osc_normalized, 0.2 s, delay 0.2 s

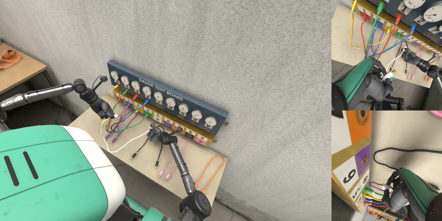R 539 115 88, 35 94 -3, -3 -2 -100, 1, tips 17 35 106, 18 59 107, 6 45 62, -10 43 56, -22 42 51. L 372 222 268, -22 -85 -48, -51 -32 80, 3, tips 20 -35 106, 18 -60 107, 6 -45 62, -10 -44 56, -22 -42 51. Base. Camera 45 -202 967, 58 26 -77, 50 -86 8

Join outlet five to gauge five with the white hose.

[0.072, 0.003, 0.002, -0.006, 0.021, 0.003, 1.00, 0.000, 0.000, 0.000, 0.000, 0.000, 0.000, 0.000, 0.000, 0.000, 0.000, 0.000, 0.000, 0.000, 0.000, 0.000, 0.000, 0.000, 0.000, 0.000, 0.000, 0.000, 1.00, 0.000, 0.000, 0.000, 0.000, 0.000, 0.000, 0.000, 0.000, 0.000, 0.000, 0.000, 0.000, 0.000, 0.000, 0.000, 0.000, 0.000, 0.000]
